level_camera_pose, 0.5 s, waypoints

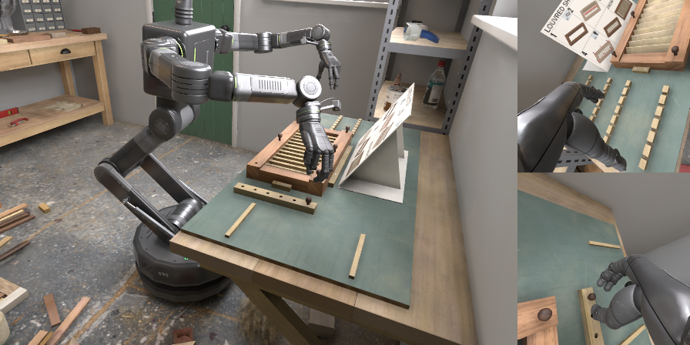R 174 440 834, -12 99 -6, 43 0 -90, 30, tips 15 24 124, 24 69 125, 6 69 125, -10 40 66, -22 39 60. L 320 369 1580, 0 100 0, -44 0 90, 96, tips 15 12 123, 24 -106 124, 6 -106 125, -10 -40 66, -22 -39 60. Base. Camera 1333, 2 47 88, 100 -5 0
R544610459488599494543500410030t500500500i500500500m500500500r500500500l500500500 L580592645500600500456500590096t500500500i500500500m500500500r500500500l500500500 B500500500

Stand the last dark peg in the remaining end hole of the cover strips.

R541619452482598495528500404030 Lr500500499
